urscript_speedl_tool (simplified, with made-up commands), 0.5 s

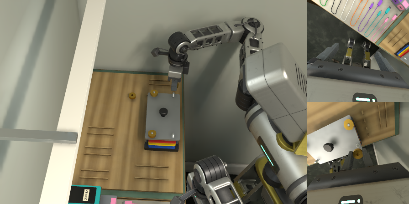R 126 1132 1049, 1 100 0, 17 -1 98, 27. L 164 1028 487, 0 100 0, -31 0 95, 110. Base. Camera 2103, 3 76 65, 100 -4 0

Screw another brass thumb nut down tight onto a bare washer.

right: speedl(in_tool([0.000, 0.000, 0.056, 0.00, 0.00, 0.00]), a=5)
right: rq_move(255)
left: speedl(in_tool([0.000, 0.000, 0.000, 0.00, 0.00, 0.00]), a=5)
left: rq_move(0)
set_base([0.000, 0.000, 0.000])
